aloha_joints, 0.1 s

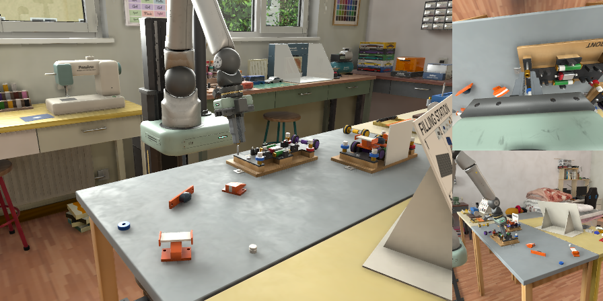R joints 27 7 27 142 -10 16 7, 396 -7 83, 26 1 -97, -1 100 0, 11. Torso joints 464. Camera 1189 -623 373, -77 56 -31, 58 81 0
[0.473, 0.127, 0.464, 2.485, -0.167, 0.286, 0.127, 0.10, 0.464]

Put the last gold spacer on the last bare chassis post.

[0.460, 0.138, 0.452, 2.488, -0.188, 0.273, 0.147, 0.00, 0.464]
